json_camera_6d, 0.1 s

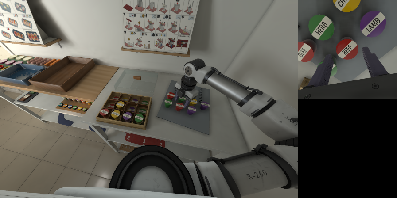R 190 18 582, 1 65 76, 56 62 -55, 58. Base. Camera 535, 0 -65 -76
{"arm": {"position": [0.190, 0.018, 0.582], "rotation": [0.830, -0.425, 0.361, 0.558, 0.625, -0.546], "gripper": 0.058}, "base": [0.000, 0.000, 0.000]}

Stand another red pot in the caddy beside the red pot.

{"arm": {"position": [0.190, 0.031, 0.597], "rotation": [0.830, -0.425, 0.362, 0.558, 0.626, -0.545], "gripper": 0.058}, "base": [0.000, 0.000, 0.000]}
